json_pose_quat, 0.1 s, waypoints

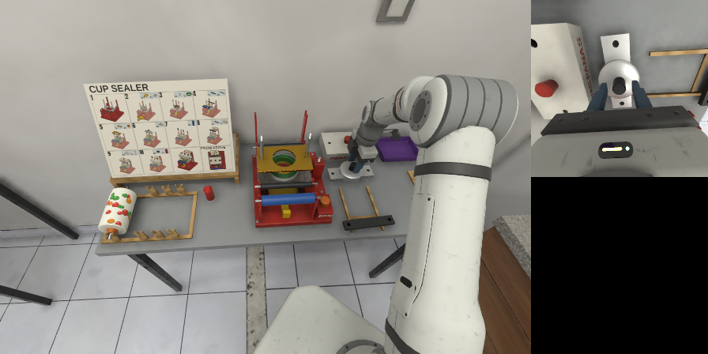R 620 267 61, 0 1 -100, -74 -67 -1, 44. Base. Head 36 53. Camera -17 194 736, 48 35 -80, 59 -81 0
{"arm": {"position": [0.620, 0.267, 0.061], "rotation": [0.004, -0.913, 0.407, 0.001], "gripper": 0.044}, "base": [0.000, 0.000, 0.000], "head": [0.633, 0.933]}

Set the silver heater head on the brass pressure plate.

{"arm": {"position": [0.620, 0.267, 0.049], "rotation": [0.004, -0.913, 0.407, 0.000]}, "base": [0.000, 0.000, 0.001], "head": [0.626, 0.932]}
